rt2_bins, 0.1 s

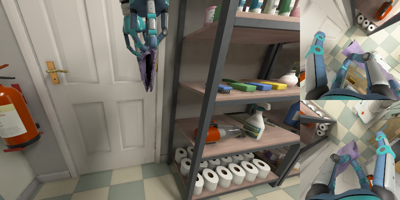R 454 -7 243, 0 -2 -100, -5 100 -2, 3, tips 0 -5 121, 76 0 122, 0 11 121, -83 0 119. L 640 37 246, 32 -14 -94, 3 -99 15, 1, tips 0 9 122, 75 0 122, 0 -5 119, -75 0 122. Base. Head -1 20. Camera 172 -2 208, 94 -2 -34, -2 -100 0

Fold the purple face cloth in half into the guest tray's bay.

0 128 128 128 128 128 128 255 128 128 128 128 128 128 128 128 128 128 128 128 128 128 128 128 128 128 255 128 128 128 128 128 128 128 128 128 128 128 128 139 128 128 128 128
